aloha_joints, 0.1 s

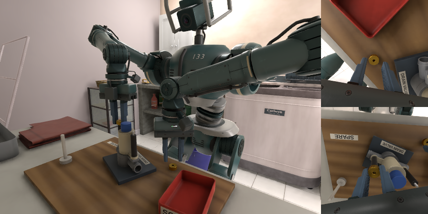R joints 119 19 -115 103 -66 71 51, 415 -43 951, 0 0 -100, -38 92 0, 22. L joints 102 40 -112 125 -91 73 -49, 344 128 858, -1 -1 -100, 73 -68 0, 32. Torso joints 337. Base. Camera 714 437 1125, -70 -68 -23, -70 72 0
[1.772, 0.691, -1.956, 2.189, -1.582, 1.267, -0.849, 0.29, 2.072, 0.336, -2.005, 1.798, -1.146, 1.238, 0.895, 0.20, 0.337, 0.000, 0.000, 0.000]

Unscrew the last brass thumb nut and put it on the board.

[1.772, 0.689, -1.956, 2.190, -1.583, 1.267, -0.847, 0.29, 2.023, 0.360, -1.942, 1.809, -1.202, 1.290, 0.456, 0.00, 0.337, 0.000, 0.000, 0.000]
